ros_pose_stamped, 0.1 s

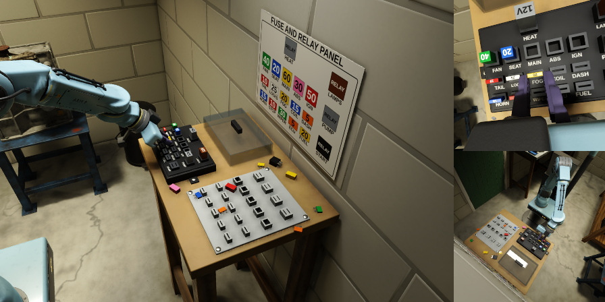R 577 251 906, 65 1 -76, 1 -100 0, 17. Base. Camera 425 -567 1509, 31 71 -63, 92 -40 0
pose: {position: {x: 0.5775, y: 0.2507, z: 0.9056}, orientation: {x: -0.939, y: -0.007, z: -0.345, w: 0.000}}
gripper: {position: 0.0174}
base: {forward: 0.0000, left: 0.0000, turn_left: 0.000}

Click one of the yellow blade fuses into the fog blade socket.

pose: {position: {x: 0.5776, y: 0.2508, z: 0.8917}, orientation: {x: -0.942, y: -0.007, z: -0.336, w: 0.000}}
gripper: {position: 0.0000}
base: {forward: 0.0002, left: 0.0000, turn_left: 0.000}
